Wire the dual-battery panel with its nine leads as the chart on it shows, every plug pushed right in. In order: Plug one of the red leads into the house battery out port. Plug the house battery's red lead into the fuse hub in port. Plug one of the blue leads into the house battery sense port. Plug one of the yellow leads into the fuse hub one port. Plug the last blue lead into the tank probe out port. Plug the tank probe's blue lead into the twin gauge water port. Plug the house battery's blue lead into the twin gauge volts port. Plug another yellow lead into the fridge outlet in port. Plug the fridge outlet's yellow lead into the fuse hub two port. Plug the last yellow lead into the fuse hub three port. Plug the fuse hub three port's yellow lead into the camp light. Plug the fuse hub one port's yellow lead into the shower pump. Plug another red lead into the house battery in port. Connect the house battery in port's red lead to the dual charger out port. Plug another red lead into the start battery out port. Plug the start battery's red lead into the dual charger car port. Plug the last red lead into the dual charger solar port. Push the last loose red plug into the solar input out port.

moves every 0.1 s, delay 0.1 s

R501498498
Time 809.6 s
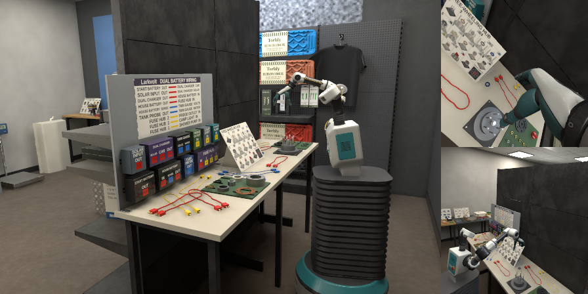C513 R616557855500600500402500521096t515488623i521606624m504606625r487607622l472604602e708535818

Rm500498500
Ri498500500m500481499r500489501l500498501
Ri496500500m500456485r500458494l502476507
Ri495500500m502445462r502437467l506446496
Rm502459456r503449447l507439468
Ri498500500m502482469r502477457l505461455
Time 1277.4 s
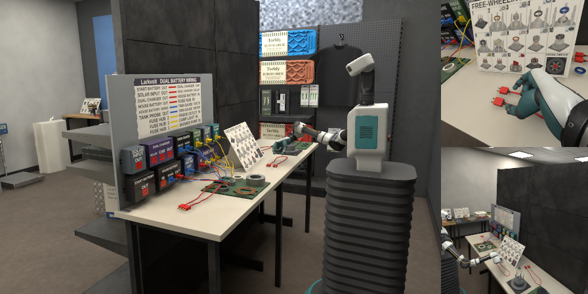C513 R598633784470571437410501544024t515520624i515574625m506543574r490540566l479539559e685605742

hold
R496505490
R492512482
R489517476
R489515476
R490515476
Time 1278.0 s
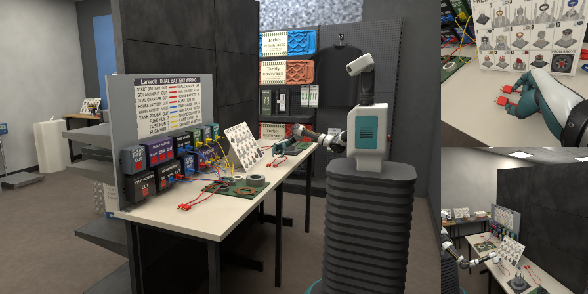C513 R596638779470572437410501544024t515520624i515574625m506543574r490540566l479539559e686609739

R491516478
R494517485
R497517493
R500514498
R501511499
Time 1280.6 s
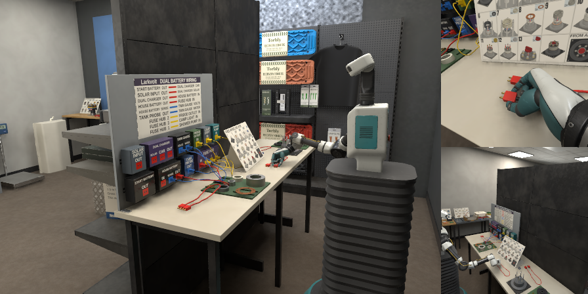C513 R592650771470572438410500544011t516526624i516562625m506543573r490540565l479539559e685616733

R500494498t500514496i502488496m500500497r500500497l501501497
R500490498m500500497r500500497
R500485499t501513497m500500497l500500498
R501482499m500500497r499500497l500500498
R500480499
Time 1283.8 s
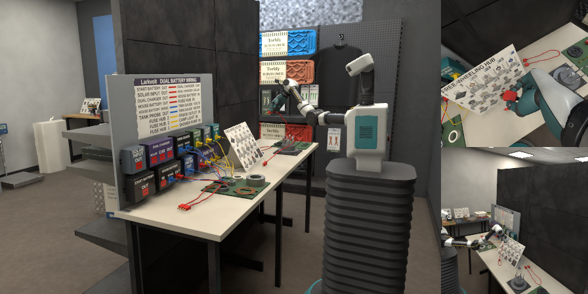C513 R587561801448573456475536590010t517528624i515562625m507545563r490543556l478542551e647566742

R501436503506527501500
R501436499508525502500t501528489i505472487
R502436495509523502500
R504437490510520502500
R506438485511518502500
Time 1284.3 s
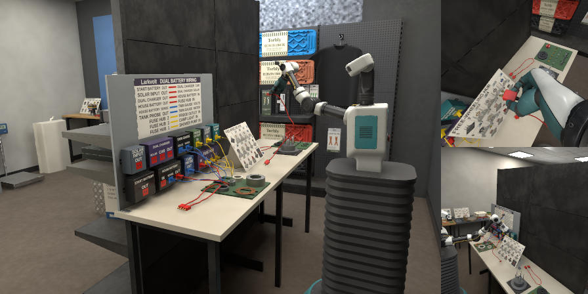C513 R587531804434575488515528595010t517528624i517563625m507545563r490543556l478542551e638546734

R507440480512516502500
R508441476511515501500
R509442472511513501500
R511444469510511501500
R513447466509510502500
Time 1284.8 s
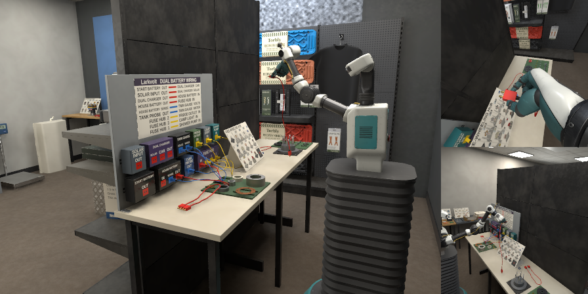C513 R590502796433572520540512591010t516528624i518563625m507545563r490543556l478542551e633531723

R514448464509509502500t503525491i502474489m500501500
R515450462509508502500t503521493i501478491
R514452460509507503500t503518495i500480493
R515453459508506504500t504521493i501478491
R515455459508505504500t502519494i503481493
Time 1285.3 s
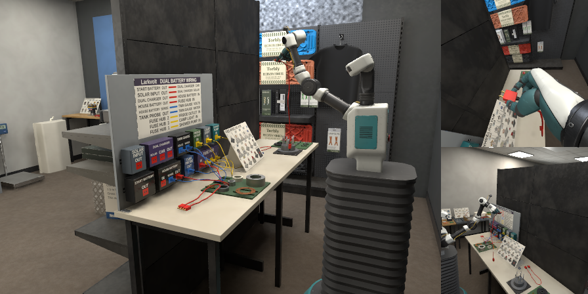C513 R597478780435564540553500585011t517528624i515563625m507545563r490543556l478542551e631520711

R516459460507504504500t501512497i502487496l500500499
R515463462507504504500t500512497
R514467465507503504500
R513471469506503504500
R513475472505502503500
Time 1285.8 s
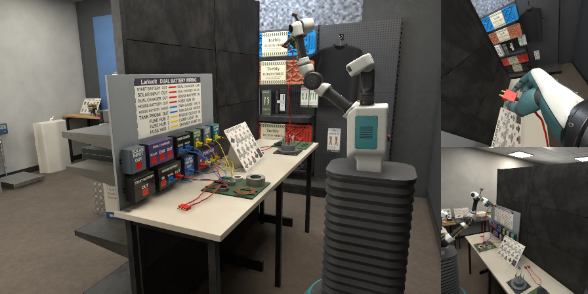C513 R604458763434554552559494581012t518527624i515563625m507545563r490543556l478542550e631511701

R511479475504502503500
R510483478504502502500
R508486482503502502500t499513496
R507488485502501502500
R506489487502501502500
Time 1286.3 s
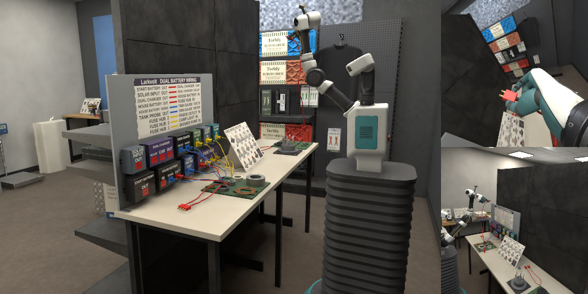C513 R610449752434547558562491578012t517527624i515563625m507545563r490543556l478542550e632507695

R504492490
hold
hold
hold
hold
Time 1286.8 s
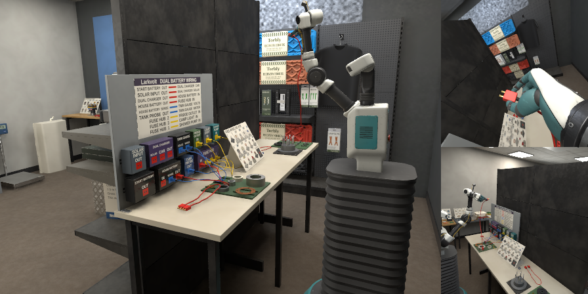C513 R611446749433545560563491577012t516527624i515563625m507545563r490543556l478542550e633506693

hold
hold
hold
B501501500
B502505501
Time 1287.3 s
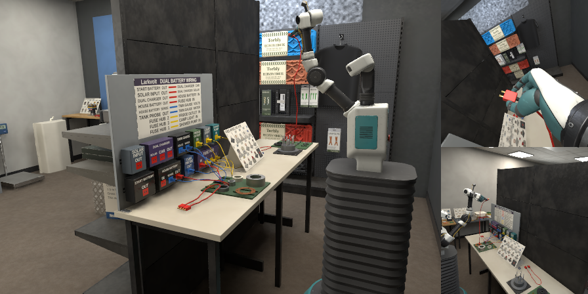C513 R611446749433545560563491577012t516527624i515563625m507545563r490543556l478542550e633506693

B504512502
B506519504
B509524506
B511530507
B513536508
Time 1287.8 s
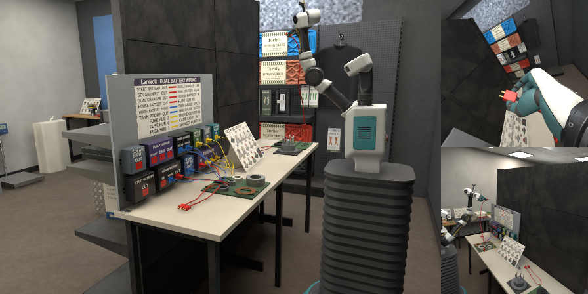C513 R605446743433545559562491578012t516527624i515563625m507545563r490543556l478542550e626506686

B515542509
B517547510
B518550511
B520555512
B521559513
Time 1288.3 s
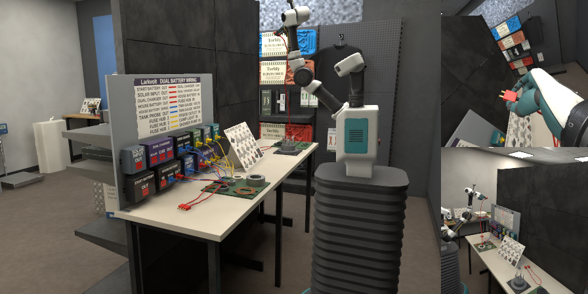C513 R583446724431545557559491580012t516527624i515563625m507545563r490543556l478542550e607506668

B522563514
B523566515
B524568515
B525569515
B525569515
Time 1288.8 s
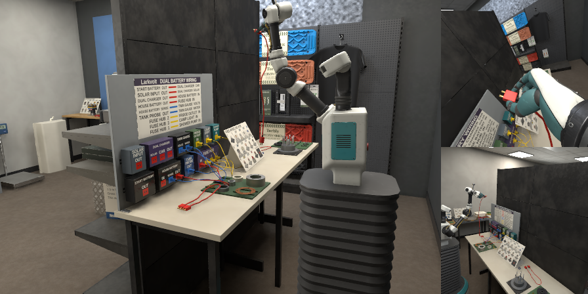C513 R553446694428545553555491583012t516527624i515563625m507545563r490543556l478542550e580506640

B525570515
B525571516
B524570516
B524568515
Rt499513497 B524567515
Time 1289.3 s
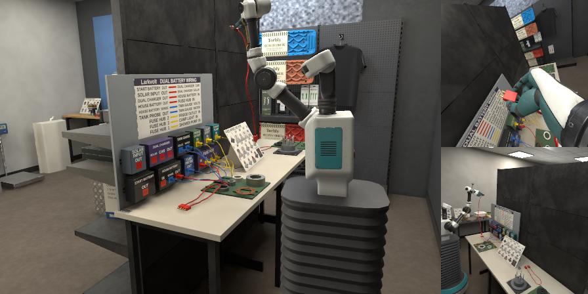C513 R521446659425545549550491586012t516527624i515563625m507545563r490543556l478542550e551506607

B523565514
B522563514
B521559513
B520554512
B518551511
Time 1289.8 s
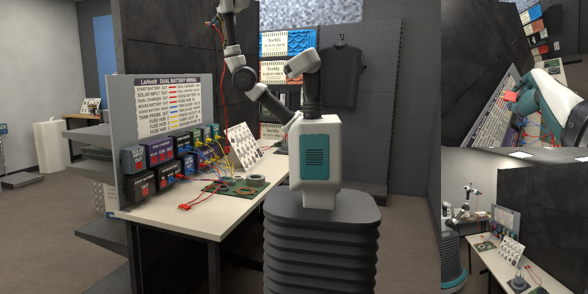C513 R494446626423545545546491588012t514527624i515563625m507545563r490543556l478542550e527506576

B516545510
Rt502514497 B515541509
B513535508
B510530507
B508523505
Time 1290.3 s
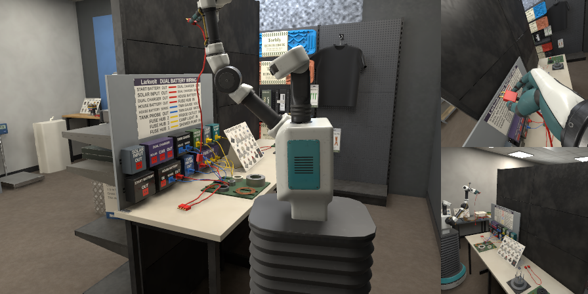C513 R476446602421545542543491590012t515527624i515563625m507545563r490543556l478542550e511506553

B506517503
B504511502
B502505501
hold
hold
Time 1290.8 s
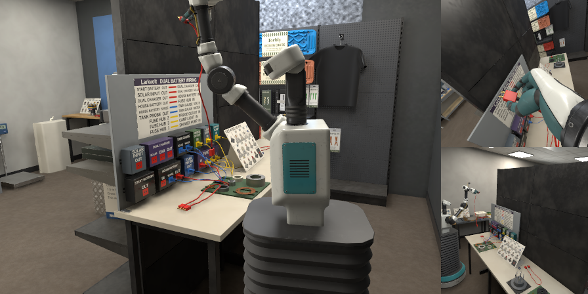C513 R471446593421545541542491590012t515527624i515563625m507545563r490543556l478542550e506506545

hold
hold
hold
hold
hold
